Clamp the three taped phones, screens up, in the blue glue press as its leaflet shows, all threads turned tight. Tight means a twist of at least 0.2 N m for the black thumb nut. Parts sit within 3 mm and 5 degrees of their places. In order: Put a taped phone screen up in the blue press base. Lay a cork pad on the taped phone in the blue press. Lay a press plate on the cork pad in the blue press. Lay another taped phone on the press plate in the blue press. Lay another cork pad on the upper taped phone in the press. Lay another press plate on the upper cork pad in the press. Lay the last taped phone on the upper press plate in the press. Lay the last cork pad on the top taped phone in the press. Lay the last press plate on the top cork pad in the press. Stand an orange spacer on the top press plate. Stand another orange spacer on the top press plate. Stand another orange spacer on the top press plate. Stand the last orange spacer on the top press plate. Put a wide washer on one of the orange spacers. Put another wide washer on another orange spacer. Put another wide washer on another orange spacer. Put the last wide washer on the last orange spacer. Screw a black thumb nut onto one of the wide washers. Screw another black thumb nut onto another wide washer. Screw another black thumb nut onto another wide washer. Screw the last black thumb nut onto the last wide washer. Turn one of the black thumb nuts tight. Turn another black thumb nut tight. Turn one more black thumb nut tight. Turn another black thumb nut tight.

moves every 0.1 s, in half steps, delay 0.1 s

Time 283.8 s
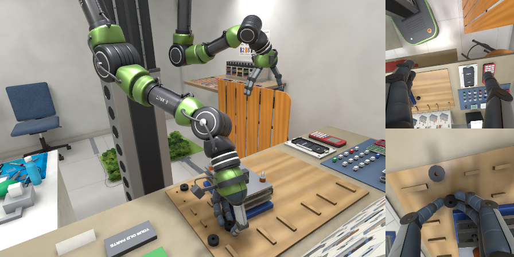C522 R513600352500600500460500592019t500481645i512517647m488518647e444511418 L567551473500600500597500526126t500575645i512426647m488426647e487516524

Rt500502499i500499499m500498499
Rt500506497i500497498m500496498
Rt500507498m500496499
hold
Rt500504499
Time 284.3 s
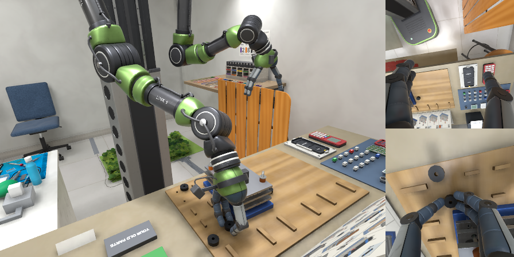C522 R513600352500600500460500592017t500482645i512516646m488517646e444511418 L567551473500600500597500526126t500575645i512426647m488426647e487516524

Ri500496499
hold
hold
R498476501500498500500
R498450501500496500500
R498414501500492500500
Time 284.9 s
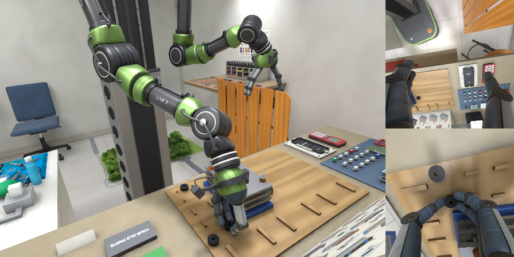C522 R513600352500600500460500592017t500483645i512516646m488517646e444512418 L567551473500600500597500526126t500575645i512426647m488426647e487516524

R500390503502488499500
R505374512502484499500
R513374525500482500500
R531396550501480502500
R543428571501480502500
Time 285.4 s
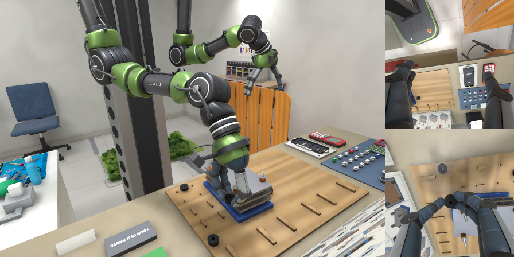C522 R514579353501600500453501588017t500483645i512516646m488517646e438514422 L567551473500600500597500526126t500575645i512426647m488426647e487516524

R543470571501482502500
R532498554500486500500
R518510532
R507508515502496499500
hold
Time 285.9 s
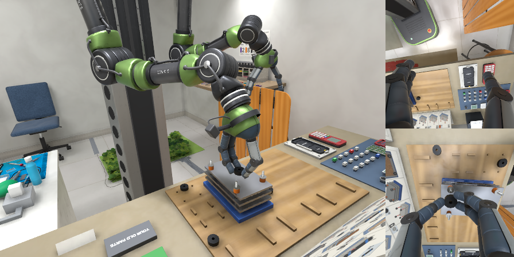C522 R522571364500600500443500582017t500483645i512516646m488517646e439514425 L568551473500600500597500526126t500575645i512426647m488426647e487516524

hold
hold
hold
hold
R491500495
R485502489
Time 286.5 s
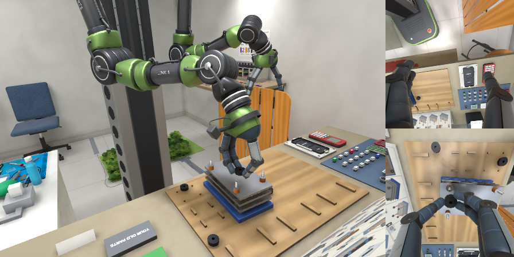C522 R522572365500600500443500582017t500483645i512516646m488517646e439514426 L567551473500600500597500526126t500575645i512426647m488426647e487516524

R481506487
R484508490
R489512496
R493516498
R497518500
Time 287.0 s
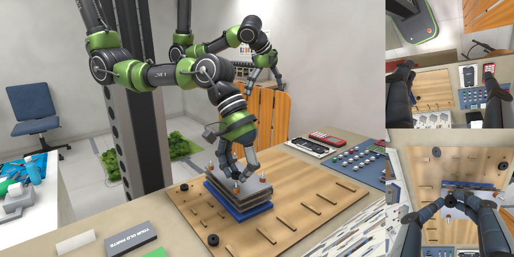C522 R519574363500600500443500582017t500483645i512516646m488517646e438515425 L567551473500600500597500526126t500575645i512426647m488426647e487516524

R498518501
R498512501
R498506501
hold
hold
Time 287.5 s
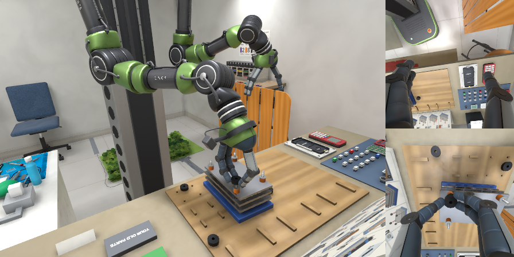C522 R519577363500600500443500582017t500483645i512516646m488517646e438514425 L567551473500600500597500526126t500575645i512426647m488426647e487516524

R498506501
R498514501t500503499i500497499m500497499
R498514501t500501500i500499500m500499500
Rt500499500i500501500m500501500
Rt500498500i500502500m500502500
Ri500502500
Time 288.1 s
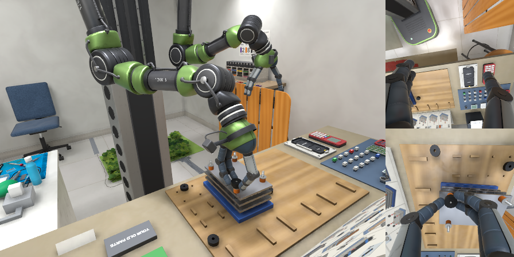C522 R519579363500600500443500582019t500481645i512517646m488518646e438514425 L567551473500600500597500526126t500575645i512426647m488426647e487516524

Rm500501500
hold
R497500503
R495500507
R485500513
R473500514i500501500
R459500500
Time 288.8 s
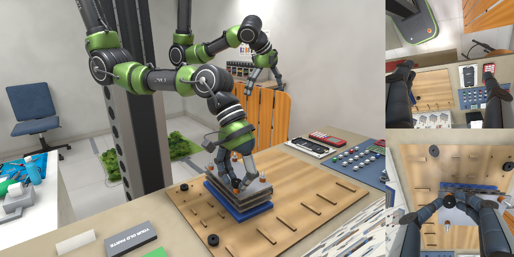C522 R519579364500600500443500582023t500478646i512518647m488519646e437515426 L567551473500600500597500526126t500575645i512426647m488426647e487516524

R453500481t500504499
R468502461t500507499
R496498451t500506499
R529498469t500501500
R551498499t500498500
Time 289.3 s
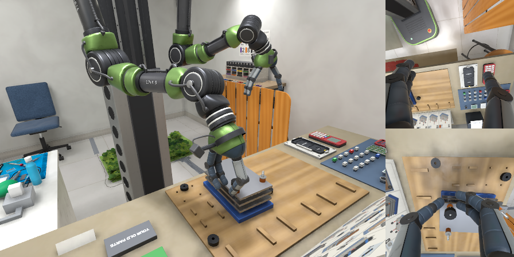C522 R513579358500600500443500582020t500482645i512519647m488519646e435515426 L567551473500600500597500526126t500575645i512426647m488426647e487516524

R562498532i500501500
R565496553499500498500
R542498554m500490498
R510498546m500490497
R472500523i500493498m500497499
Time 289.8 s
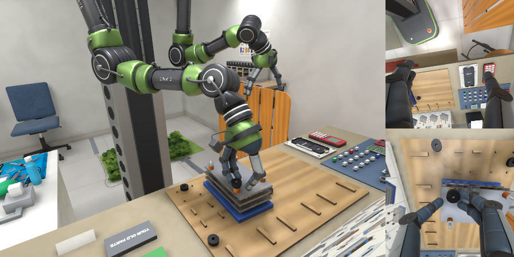C522 R523579364500600500442500582026t500479645i512525648m488520647e441514424 L567551473500600500597500526126t500575645i512426647m488426647e487516523

R443500500i500495499
R434498479i500498500m500501501
R437500464
R459502453t500506499i500501500
R492500450t500506499
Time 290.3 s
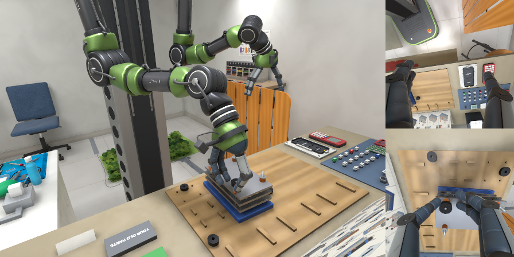C522 R514579362500600500442500582025t500477646i512519647m488519647e434515427 L568551473500600500597500526126t500575645i512426647m488426647e487516524

R529498469t500502500
R551498499
R564498533t500499500
R563498554
R540498555m500490498
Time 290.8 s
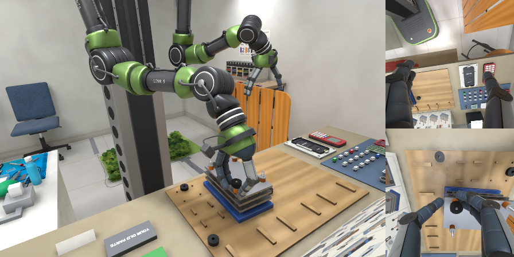C522 R519579360500600500442499582028t500479645i512520646m488529648e439514424 L567551472500600500597500526126t500575645i512426647m488426647e487516523

R508498545m500490498
R471500521i500493499m500497499
R443500500m500499500
R434500479i500498500m500501500
R438500466
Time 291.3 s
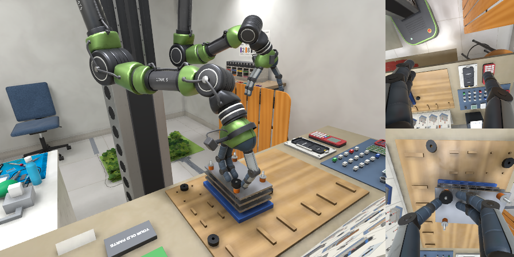C522 R519579365500600500442500582027t500475646i512519646m488518646e437515427 L568552473500600500597500526126t500575645i512426647m488426647e487516524

R460502455t500507499i500501500
R492498450t500507499m500501500
R529498469t500502500
R551500499
R564500533t500499500
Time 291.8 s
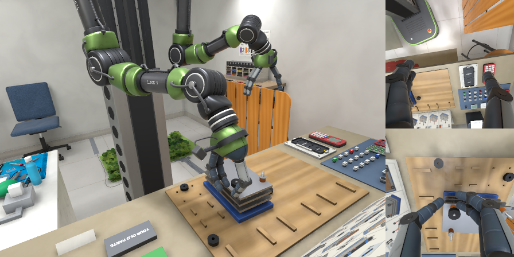C522 R515579357500600500443500582022t500480646i512520646m488520647e436515425 L567551473500600500597500526126t500575645i512426647m488426647e487516524

R565498553t500499500
R542496554m500490498
R510496544m500490498
R483498517i500493499m500497500
R468500490i500495499
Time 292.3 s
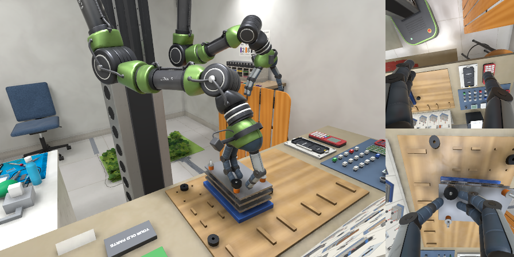C522 R523579366500600500442500582024t500479646i512522647m488519646e440514425 L567551473500600500597500526126t500575645i512426647m488426647e487516523

R472500482i500498500
Rm500501500
hold
hold
hold
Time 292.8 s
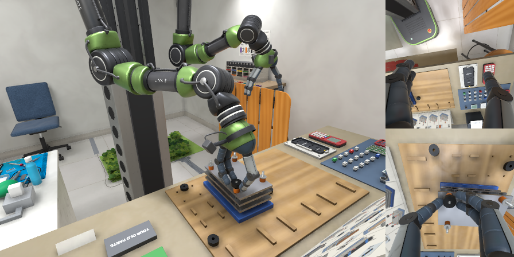C522 R519579363500600500442500582023t500479646i512519647m488520647e437515426 L567551473500600500597500526126t500575645i512426647m488426647e487516524

R485500507
R472500510
R457500499
R453500481t500503499
R468500461
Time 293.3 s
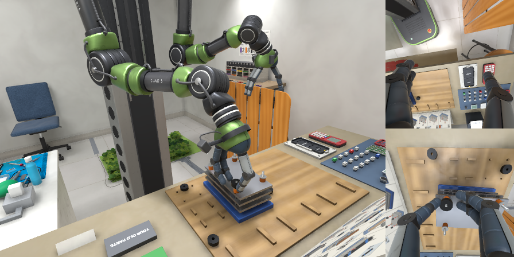C522 R516579363500600500443500582027t500475646i512519647m488520647e435515427 L568551473500600500597500526126t500575645i512426647m488426647e487516524

R496498451t500505499
R529498469t500501500
R551500499
R564498533
R565496553
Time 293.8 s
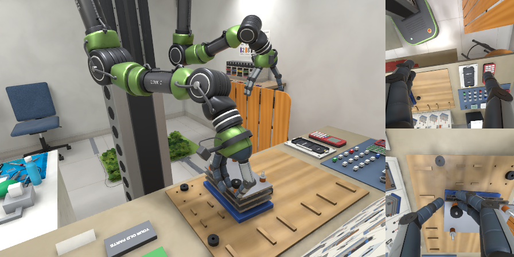C522 R517580358499600500442499582025t500480645i512519647m488526648e438514424 L567551472500600500597500526126t500575645i512426647m488426647e487516523

R542496554m500490498
R508498545i500498499m500490498
R471500521i500493498m500497499
R443500500
R434500479i500499500m500501500
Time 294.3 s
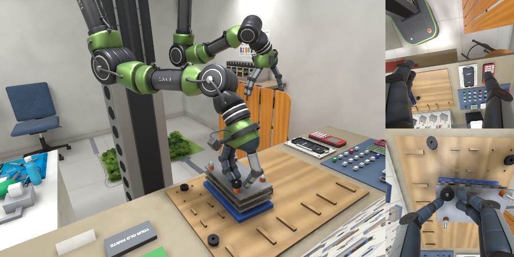C522 R521580366500600500442500582022t500480646i512520646m488518646e439514426 L568552473500600500597500526126t500575645i512426647m488426647e487516524

R438500466
R459502453
R492498450t500506498
R529498469t500502499
R552500501
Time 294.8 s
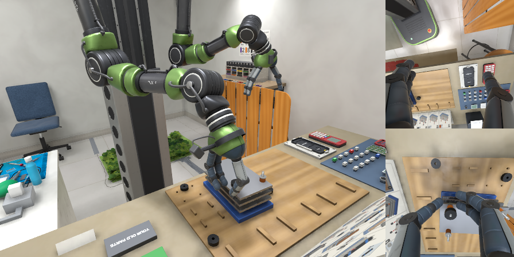C522 R513579358500600500443500582022t500480645i512520647m488519646e434515426 L567551473500600500597500526126t500575645i512426647m488426647e487516524

R564500533t500499501
R563498554m500498500
R542496554m500490499
R508498545m500490499
R474498524i500494499m500497500
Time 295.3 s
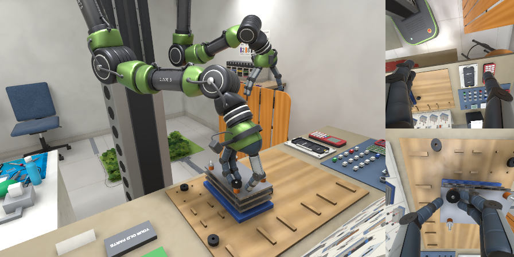C522 R523579364500600500442500582027t500479646i512525648m488521647e441514424 L567551473500600500597500526126t500575645i512426647m488426647e487516523

R449500504i500495499
R444500486i500499500m500501500
R451500475t500502499m500501500
R472502463t500506498
R498502457t500508498
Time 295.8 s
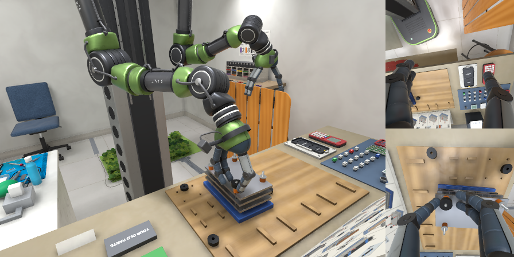C522 R516579363500600500442500582028t500474647i512519647m488519647e435515427 L568551473500600500597500526126t500575645i512426647m488426647e487516524

R526498468
R536498491t500501500
R542498517t500499500
R540498532m500492498
R522498539m500489497
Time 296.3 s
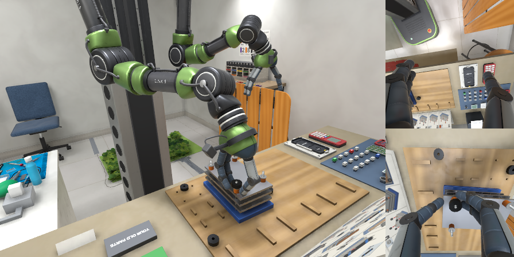C522 R520580360500600500442499582027t500480645i512520647m488528648e439514424 L567551473500600500597500526126t500575645i512426647m488426647e487516523

R499498537m500489497
R476498528i500495498m500496499
R461498512m500501500
R455498496m500502501
R458500480m500502501
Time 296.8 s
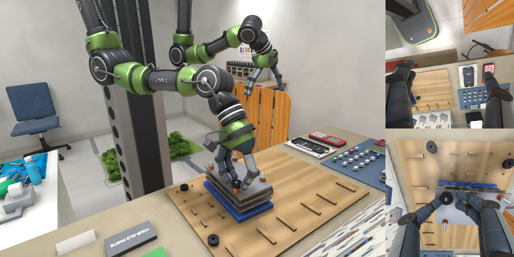C522 R519579365501600500442501582027t500475646i512519646m488518646e437515427 L568551473500600500597500526126t500575645i512426647m488426647e487516524

R476502465t500507499i500500501
R497502456t500508498m500501500
R523498468
R536498491t500501500
R542498517t500499501
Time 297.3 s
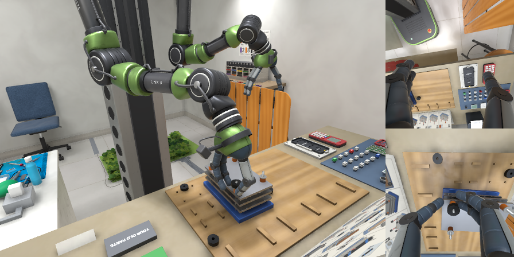C522 R517580359500600500443500582025t500480645i512519647m488525647e437514424 L567551473500600500597500526126t500575645i512426647m488426647e487516524

R538498531m500492499
R514498527t500499500m500489498
R490498519m500489498
R482498510i500496499m500494499
Ri500496498m500500499
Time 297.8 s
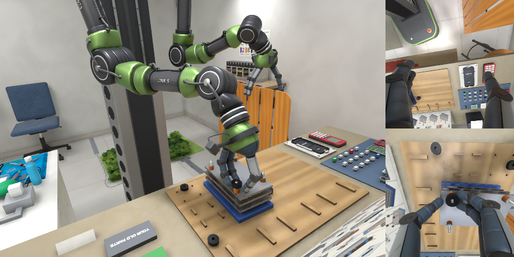C522 R520580363500600500442500582023t500479646i512521648m488518646e439514425 L567551473500600500597500526126t500575645i512426647m488426647e487516523

R493498504i500499499m500502500
Rm500503501
Rm500502501
hold
R498486501
R498466501
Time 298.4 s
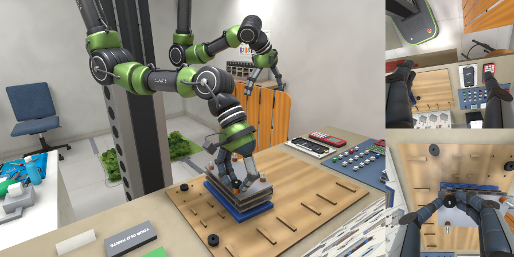C522 R519580363500600500442500582023t500479645i512519646m488520647e438515426 L567551473500600500597500526126t500575645i512426647m488426647e487516524

R508450509t500496500i500504500m500504500
R526450522
R553464542t500497500
R578482560
R595500572
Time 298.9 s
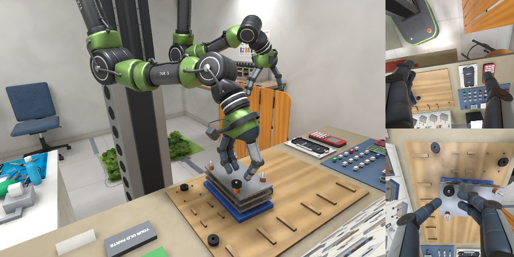C522 R523572366500600500443500582030t500476645i512523646m488523647e439514426 L567551473500600500597500526126t500575645i512426647m488426647e487516524

R603514578
R595536572
R577564558
R549578540
R525574524
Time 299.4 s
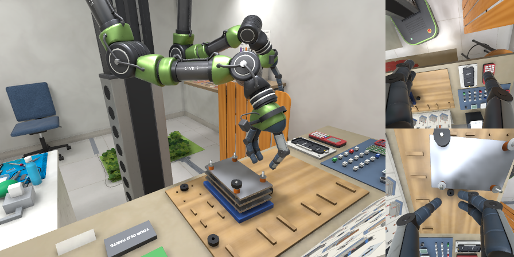C522 R542577380499600500443500582031t500476645i512523646m488523647e452510425 L568551473500600500597500526126t500575645i512426647m488426647e487516524

R508554509
R500530503
hold
hold
hold
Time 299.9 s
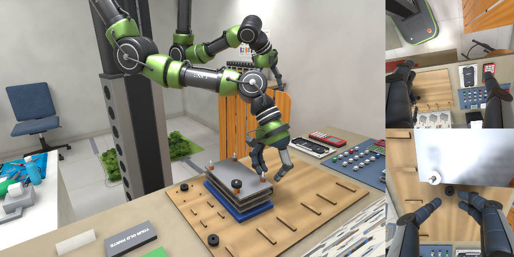C522 R546588383500600500442500582031t500476645i512523646m488524647e457508425 L567551473500600500597500526126t500575645i512426647m488426647e487516524

hold
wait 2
R497516500
R499534498
R497552497
R499556498
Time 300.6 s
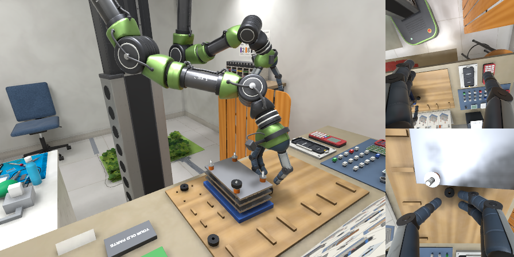C522 R546591382500600500442500582031t500476645i512523646m488524647e458507425 L567551473500600500597500526126t500575645i512426647m488426647e487516524

R497552500
R500540500
R497524500
hold
R496502501
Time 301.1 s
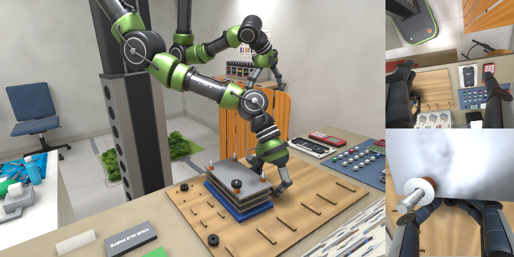C522 R546600382500600500443500582031t500476645i512523646m488524647e463504423 L568551473500600500597500526126t500575645i512426647m488426647e487516524

Rt500504500i500496500m500495500
Rt500505500
Rt500505500i500496500m500494500
Rt500505500i500496500m500494500
Rt500505500i500496500m500494500
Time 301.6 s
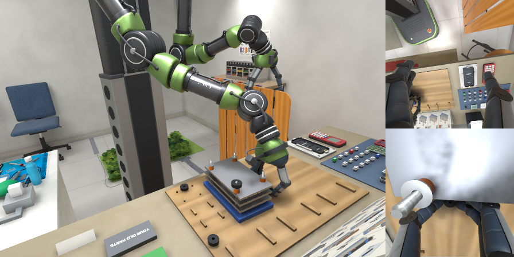C522 R546600382500600500442500582022t500480645i512519646m488518647e463504423 L567551473500600500597500526126t500575645i512426647m488426647e487516524

Rt500501500i500496500m500497500
Rt500499500i500499500m500500499
Rt500504498i500498499m500496498
Rt500508497i500497499m500495498
Rt500506498i500499499m500496499
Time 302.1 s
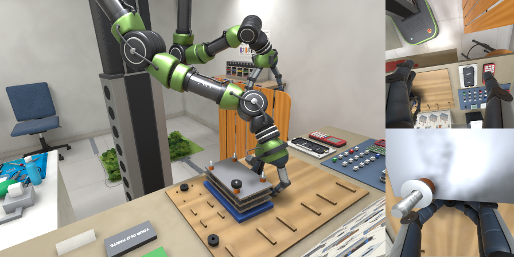C522 R546600382500600500443500582018t500482645i512517646m488516647e463504423 L567551473500600500597500526126t500575645i512426647m488426647e487516524

Rt500504499i500498499
hold
hold
R497478500
R497456500
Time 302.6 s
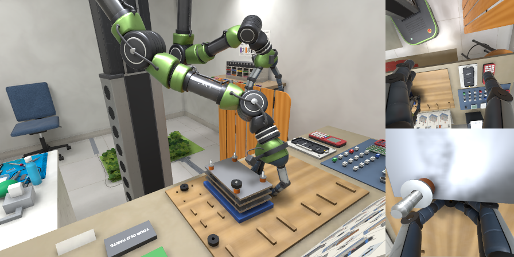C522 R546600382500600500443500582017t500483645i512517646m488516647e463504423 L568551473500600500597500526126t500575645i512426647m488426647e487516524

R496424501
R494400505500498500500t500504499i500497499
R481390518500492500500m500495499
R466390534500484500500t500505498i500496499
R445408556501474502500
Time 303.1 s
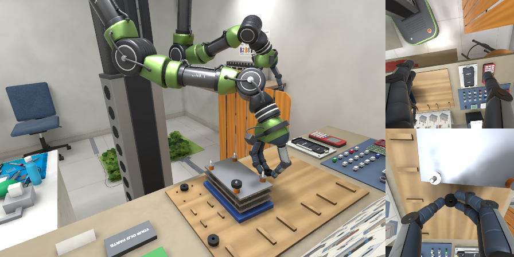C522 R545583383500600500441501581017t500483645i512517646m488516647e455509425 L568551473500600500597500526126t500575645i512426647m488426647e487516524

R429428571501468502500m500495498
R422450578501464502500t500505499
R422466578500464500500
R437486562500470500500
R454504545501478502500
